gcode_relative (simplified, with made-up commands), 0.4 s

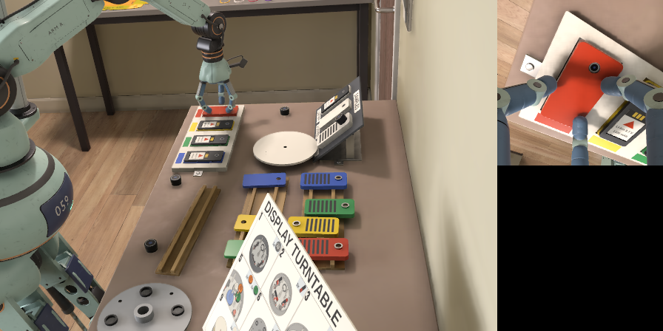R 366 516 38, 0 1 -100, 0 -100 -1, 51, tips 0 -35 146, 28 16 146, -29 16 146. Base. Camera 729 -1027 803, -16 83 -53, 99 13 -10

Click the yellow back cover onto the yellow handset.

G91 G1 X0.3 Y0.3 Z20.1 A0.0 B0.0 C0.0 S60.2
M100 (thumb) 0.0 1.3 0.2
M100 (index) -0.3 0.1 0.4
M100 (middle) 0.8 0.0 0.4
